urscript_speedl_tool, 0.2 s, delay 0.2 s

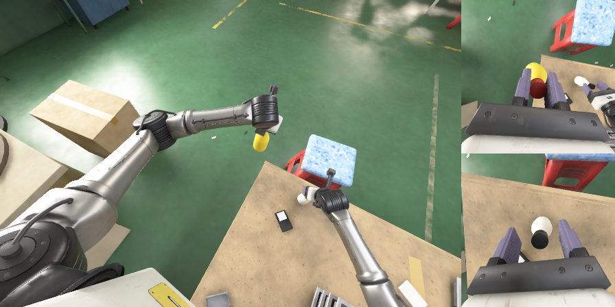R 362 752 199, 9 90 43, 98 -1 -19, 64. L 130 516 383, 22 89 40, 87 0 -49, 25. Base. Camera 883, 0 89 46, 100 0 0

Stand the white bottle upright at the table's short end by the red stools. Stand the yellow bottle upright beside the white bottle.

speedl(in_tool([0.028, 0.040, -0.195, -0.03, -0.04, 0.13]), a=5) # right
rq_move(82) # right
speedl(in_tool([-0.078, 0.172, 0.068, -0.16, -0.04, 0.27]), a=5) # left
rq_move(254) # left
set_base([0.000, 0.000, 0.00])
